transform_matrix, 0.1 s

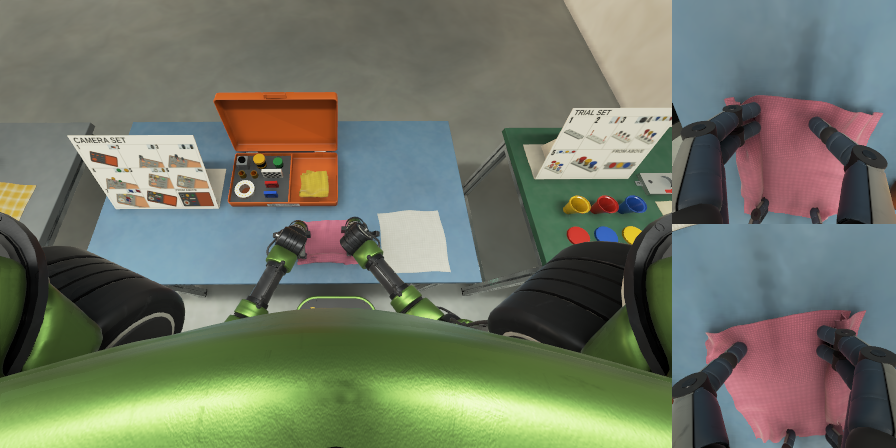R 381 -63 17, -1 0 -100, -100 7 1, 77, tips 0 -50 145, 12 44 147, -12 44 146. L 362 127 19, -6 -1 -100, 100 -3 -6, 53, tips 0 36 146, 12 -34 147, -12 -33 147. Base. Head 0 69. Camera 87 0 953, 36 0 -93, 0 -100 0
right matrix: -0.066 -0.998 -0.014 0.381 -0.998 0.066 0.004 -0.063 -0.003 0.014 -1.000 0.017; gripper: 0.077; thumb: 0.000 -0.050 0.145; index: 0.012 0.044 0.147; middle: -0.012 0.044 0.146
left matrix: 0.030 0.998 -0.056 0.362 1.000 -0.031 -0.006 0.127 -0.007 -0.056 -0.998 0.019; gripper: 0.053; thumb: 0.000 0.036 0.146; index: 0.012 -0.034 0.147; middle: -0.012 -0.033 0.147
base: 0.000 0.000 0.000
head: 0.000 1.199

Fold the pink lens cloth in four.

right matrix: -0.067 -0.998 -0.019 0.382 -0.998 0.067 0.004 -0.063 -0.003 0.019 -1.000 0.015; gripper: 0.085; thumb: 0.000 -0.055 0.145; index: 0.012 0.048 0.147; middle: -0.012 0.048 0.146
left matrix: 0.031 0.998 -0.060 0.362 1.000 -0.031 -0.005 0.127 -0.007 -0.059 -0.998 0.018; gripper: 0.055; thumb: 0.000 0.038 0.146; middle: -0.012 -0.034 0.147
head: 0.000 1.197
